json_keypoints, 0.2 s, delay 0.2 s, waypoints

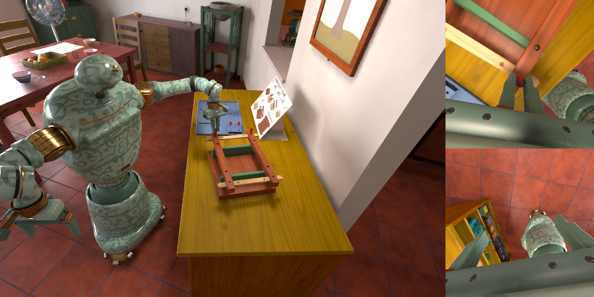R 387 -425 230, 0 0 -100, -86 -51 0, 110. L 490 340 172, 17 -10 -98, -50 -87 0, 14. Base. Camera 937 -518 851, -32 70 -64, 88 47 6
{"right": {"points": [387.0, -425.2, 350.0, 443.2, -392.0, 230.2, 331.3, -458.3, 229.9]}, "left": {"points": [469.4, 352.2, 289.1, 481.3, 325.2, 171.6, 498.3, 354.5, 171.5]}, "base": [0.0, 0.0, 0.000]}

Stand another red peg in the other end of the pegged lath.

{"right": {"points": [387.0, -425.4, 350.3, 443.2, -392.2, 230.4, 331.4, -458.5, 230.2]}, "left": {"points": [468.9, 351.6, 279.7, 485.3, 330.7, 162.2, 495.3, 348.1, 162.2]}, "base": [0.2, -0.4, 0.000]}
